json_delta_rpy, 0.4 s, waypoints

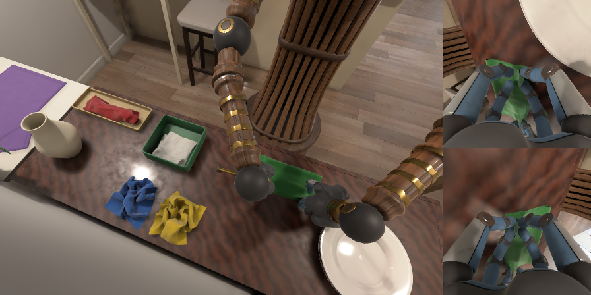R 746 -78 30, -43 5 -90, -65 67 35, 13, tips 0 -18 177, 16 0 176, 0 15 176, -15 0 176. L 746 133 32, -43 -5 -90, 64 68 -35, 25, tips 0 22 179, 22 0 179, 0 -22 179, -22 0 179. Base. Camera 1036 -112 745, -44 -15 -88, -35 93 2

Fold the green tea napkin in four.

{"right": {"position": {"x": 2.9, "y": -0.2, "z": 0.5}, "rotation": {"roll": -0.1, "pitch": -0.4, "yaw": 0.1}, "grip": 0.13, "thumb": {"thumb_x": 0.0, "thumb_y": -4.0, "thumb_z": 2.0}, "index": {"index_x": 6.0, "index_y": 0.0, "index_z": 3.0}, "middle": {"middle_x": 0.3, "middle_y": 7.4, "middle_z": 3.3}, "ring": {"ring_x": -7.6, "ring_y": -0.4, "ring_z": 3.1}}, "left": {"position": {"x": 4.5, "y": -0.4, "z": 1.1}, "rotation": {"roll": -0.1, "pitch": -0.6, "yaw": -0.1}, "grip": 0.12, "thumb": {"thumb_x": 0.0, "thumb_y": -0.7, "thumb_z": 0.0}, "index": {"index_x": 0.0, "index_y": -0.2, "index_z": -0.2}, "middle": {"middle_x": 0.2, "middle_y": -0.1, "middle_z": 0.1}, "ring": {"ring_x": -0.2, "ring_y": 0.3, "ring_z": -0.6}}, "base": {"forward": -0.1, "left": 0.1, "turn_left": 0.0}}
